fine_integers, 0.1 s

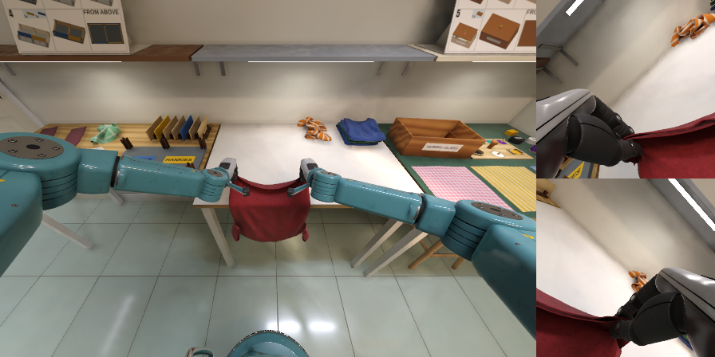R 632 -133 857, 37 0 -93, 93 0 37, 0, tips 17 41 125, 21 53 126, 4 47 124. L 634 129 858, 37 0 -93, -93 1 -37, 0, tips 18 -44 124, 22 -54 127, 4 -44 124. Base. Head 0 46. Camera 158 0 1340, 70 0 -72, 0 -100 0
63173,-13283,85733,20158,20084,3843,0,1679,4132,12527,2114,5277,12636,447,4677,12429,63422,12900,85803,-20056,20212,-3880,0,1824,-4422,12441,2209,-5365,12652,445,-4383,12351,0,0,0,-7,7986

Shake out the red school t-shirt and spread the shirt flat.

62905,-13448,85102,20555,20454,3323,0,1949,7477,10860,1895,2898,11509,498,3811,11902,63132,13120,85166,-20412,20570,-3297,0,1854,-7435,10879,1877,-2996,11517,492,-3671,11965,5,-1,0,-7,7959
